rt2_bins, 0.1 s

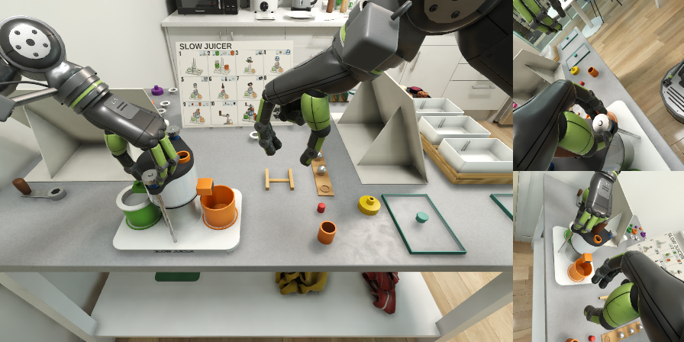R 387 -45 1128, 0 -1 -100, 57 82 -1, 35, tips 15 22 125, 24 72 126, 7 72 125, -10 40 66, -22 39 60. L 432 184 1041, 0 0 -100, 8 100 0, 23, tips 15 -27 124, 24 -65 126, 6 -65 125, -10 -42 58, -22 -41 52. Base. Head 0 41. Camera 107 0 1337, 75 0 -66, 0 -100 0

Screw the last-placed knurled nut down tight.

0 128 128 128 128 128 128 162 128 128 128 128 128 128 128 128 128 128 128 128 128 128 128 128 128 128 128 128 128 235 128 128 128 128 128 128 128 128 128 128 128 128 128 128 128 128 128 128 128 128
